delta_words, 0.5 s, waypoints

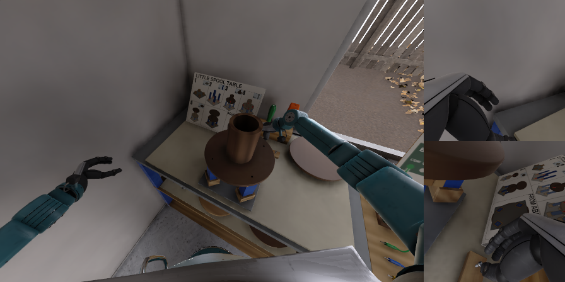R 244 552 498, 0 100 0, -73 1 69, 12, tips 15 34 123, 23 61 125, 6 61 124. L -383 470 294, 52 57 64, 78 0 -63, 57, tips 15 -11 124, 21 -83 125, 4 -83 125. Base. Head -6 48. Camera 626, 0 74 67, 100 0 0

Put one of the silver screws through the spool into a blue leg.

R down 11 tipaway 0 open 4t500497501i500502501m500502501 L right 1 cw 1t500500500i500501500m500500500 B500500500 E501500
